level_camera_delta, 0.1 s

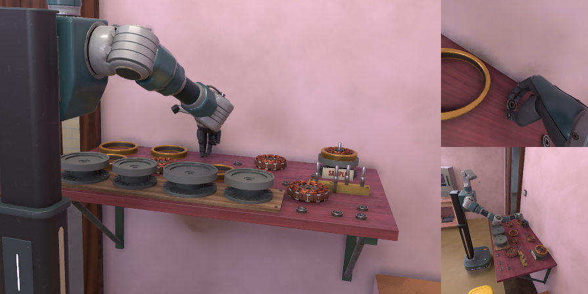R -40 455 1754, 0 100 0, 29 0 96, 23, tips 15 26 125, 24 63 126, 6 64 126, -10 40 63, -21 39 57. Base. Camera 478, 1 24 97, 100 -4 0

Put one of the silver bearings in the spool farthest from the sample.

R474477476500491500485t501513497i499494498m500494498r500500498l500501498 B500500500
